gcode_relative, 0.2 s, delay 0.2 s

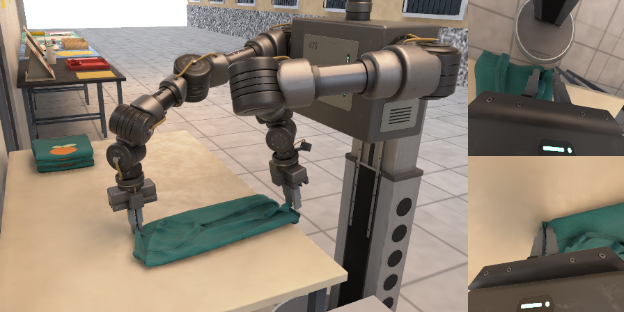R 632 -84 16, -4 0 -100, -100 -4 4, 4. L 221 18 49, -24 1 -97, -4 100 2, 26. Base. Camera 831 863 583, -42 -83 -36, -90 45 1

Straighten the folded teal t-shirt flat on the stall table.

T1 G91 G1 X0.0 Y0.0 Z0.0 A0.0 B0.0 C0.0 S0.0
T2 G91 G1 X12.1 Y2.1 Z0.8 A0.0 B-0.1 C0.3 S26.4
